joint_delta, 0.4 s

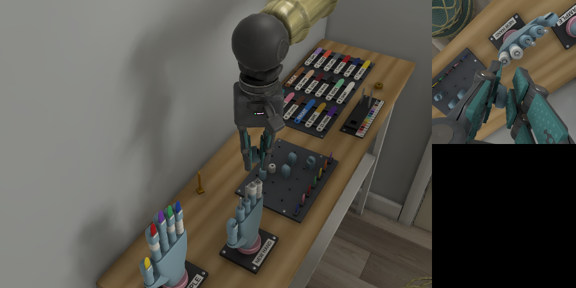R joints 114 -4 89 96 -65 -84 -38, 500 334 217, -2 2 -100, 69 72 0, 17. Torso joints 499. Camera 107 793 791, 55 -50 -67, -70 -72 -3

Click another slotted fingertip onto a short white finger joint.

R548455484462544526767483 T499
